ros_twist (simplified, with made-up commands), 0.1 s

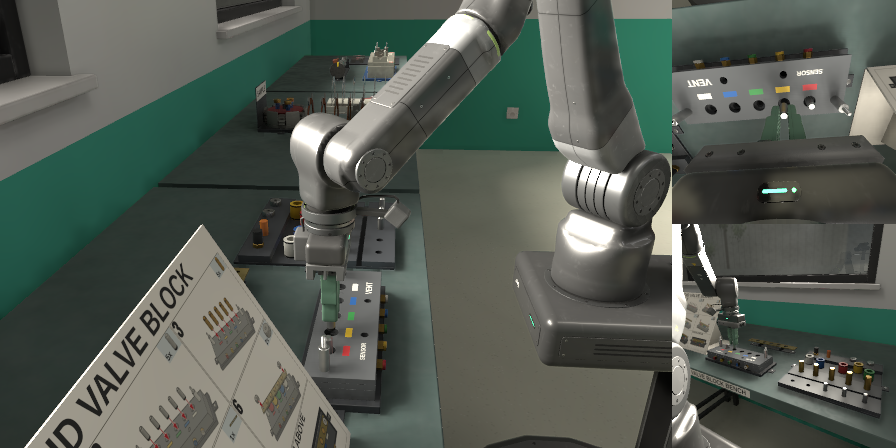R 488 231 902, 0 0 -100, 1 100 0, 11. Base. Camera 413 902 1316, 9 -91 -40, -100 -9 -1

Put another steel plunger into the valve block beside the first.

twist: {linear: {x: -0.006, y: 0.000, z: -0.039}, angular: {x: 0.00, y: 0.00, z: 0.00}}
gripper: {position: 0.000}
cmd_vel: {linear: {x: 0.000, y: 0.000}, angular: {z: 0.00}}
